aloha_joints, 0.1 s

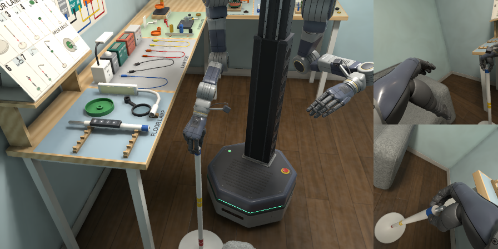R joints -47 9 29 81 -15 -53 19, 493 -67 757, 0 0 -100, 100 5 0, 17, tips 15 31 124, 24 62 125, 6 64 125, -9 41 57, -21 40 52. L joints 5 -22 61 111 91 -92 -56, 286 308 945, 40 -50 -77, -86 9 -50, 96, tips 15 12 123, 21 -106 124, 4 -106 125, -13 -107 122, -28 -104 102. Torso joints 628. Base. Camera 1308 442 1604, -66 -45 -60, -53 84 -5
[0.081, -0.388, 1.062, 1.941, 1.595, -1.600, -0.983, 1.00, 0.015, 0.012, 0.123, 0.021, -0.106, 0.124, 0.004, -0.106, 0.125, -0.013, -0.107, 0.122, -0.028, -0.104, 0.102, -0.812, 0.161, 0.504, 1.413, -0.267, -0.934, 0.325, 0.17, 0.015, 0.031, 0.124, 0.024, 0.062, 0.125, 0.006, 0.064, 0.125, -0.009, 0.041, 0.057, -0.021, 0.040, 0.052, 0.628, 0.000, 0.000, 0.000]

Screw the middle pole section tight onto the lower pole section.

[0.081, -0.388, 1.061, 1.942, 1.595, -1.600, -0.983, 1.00, 0.015, 0.012, 0.123, 0.021, -0.106, 0.124, 0.004, -0.106, 0.125, -0.013, -0.107, 0.122, -0.028, -0.104, 0.102, -0.921, 0.238, 0.532, 1.331, -0.601, -1.087, 0.880, 0.02, 0.017, 0.051, 0.117, 0.022, 0.052, 0.122, 0.005, 0.054, 0.121, -0.010, 0.041, 0.056, -0.021, 0.041, 0.051, 0.628, 0.000, 0.000, 0.000]
